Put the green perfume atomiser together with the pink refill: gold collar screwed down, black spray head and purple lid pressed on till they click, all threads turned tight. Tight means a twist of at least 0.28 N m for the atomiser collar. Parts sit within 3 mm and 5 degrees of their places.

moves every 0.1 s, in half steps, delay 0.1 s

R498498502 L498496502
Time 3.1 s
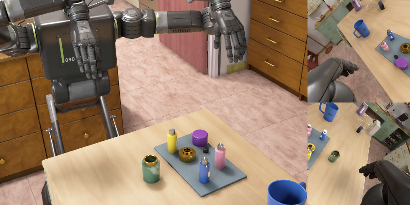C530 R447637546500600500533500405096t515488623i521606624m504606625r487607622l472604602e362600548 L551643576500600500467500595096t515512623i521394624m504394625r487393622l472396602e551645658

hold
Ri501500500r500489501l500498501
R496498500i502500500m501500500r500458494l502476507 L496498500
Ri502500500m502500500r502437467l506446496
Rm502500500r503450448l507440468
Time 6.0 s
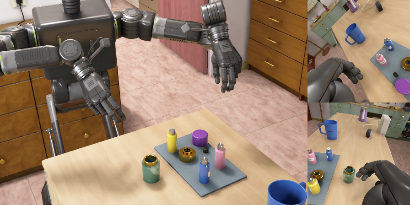C530 R465668524549587511525498403070t515506625i523590626m506591625r490540565l479539559e355632536 L545659545499600500467499595042t515482624i524424626m506425625r490460566l479461560e548652633

R516594428509504461500 L487538427t500491499i500504499m500505499r500500499l500499499
R512588431508506459500 L487538427t500498500i500501500m501501500r499500500l500499500
R510578435508506459500 L487538427t500494499i500504499m500503499r500500499l500500499
R509562443510506459500 L487536427t500502500i500499500m500499500r500500501l501500500e473506446
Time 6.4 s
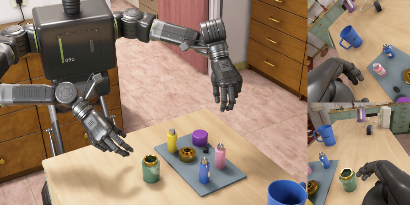C530 R469687509570571514522498402075t515502625i524592626m506592625r490540566l479539560e352653537 L543667530499600501467499595034t515477624i524429625m506429625r490460566l478461559e543656621

R507544449510506459500 L489536427e469502445
R505520461508506457500 L489536429
R501498472508506457500 L490532431498500498500
R496490482507506469500e500562524 L491522451
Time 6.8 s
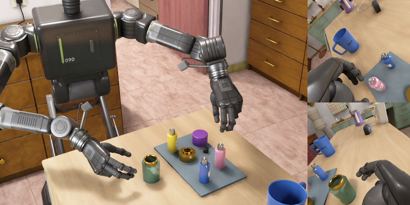C530 R472696499587547515518499402075t515502625i524592626m506592625r490540566l479539560e351669541 L541675514499600501467499595036t515479624i524428625m506428625r490460567l479461559e537657610

R497490492505504484500 L494508476r500500499
R498494500
hold
hold
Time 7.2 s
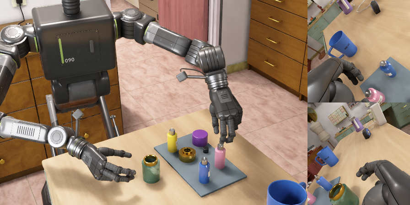C530 R472694496593534514515500401075t515502625i524592626m506592625r490540566l479539560e351677544 L540679508500600500468500595036t515479624i524428625m506428625r490460566l479461559e534657605

hold
hold
hold
R496496502 L496496502
hold
